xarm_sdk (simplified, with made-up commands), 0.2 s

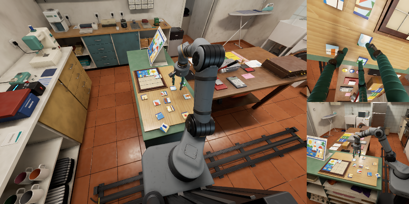R 591 -158 74, 11 -12 -99, 46 89 -6, 70. Base. Head -10 52. Camera 14 156 647, 60 -11 -79, -18 -98 0
arm.set_servo_cartesian([590.7, -157.6, 73.6, -176.8, 8.8, 153.0])
arm.set_gripper_position(463)
base.move(0.0, 0.0, 0.0)
head.move(-10.1, 52.2)

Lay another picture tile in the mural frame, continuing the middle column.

arm.set_servo_cartesian([543.3, -189.7, 67.6, -175.5, 8.3, 138.7])
base.move(0.0, 0.1, 0.0)
head.move(-10.2, 52.2)
